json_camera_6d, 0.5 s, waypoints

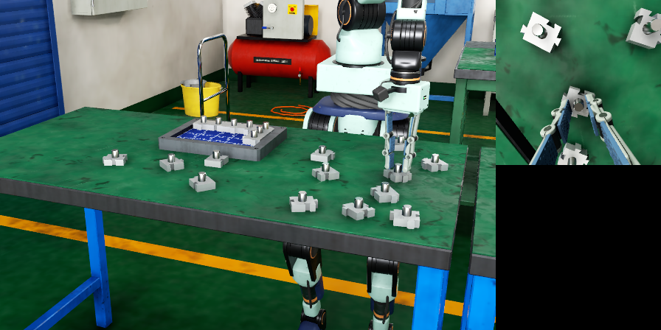R 343 -10 1342, 1 95 32, -81 -19 56, 28. Base. Camera 480, 0 -94 -33
{"arm": {"position": [0.343, -0.010, 1.342], "rotation": [-0.593, 0.264, -0.760, -0.805, -0.188, 0.563], "gripper": 0.028}, "base": [0.000, 0.000, 0.000]}

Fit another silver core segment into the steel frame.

{"arm": {"position": [0.343, -0.003, 1.345], "rotation": [-0.594, 0.263, -0.760, -0.804, -0.187, 0.564], "gripper": 0.000}, "base": [0.000, 0.000, 0.000]}
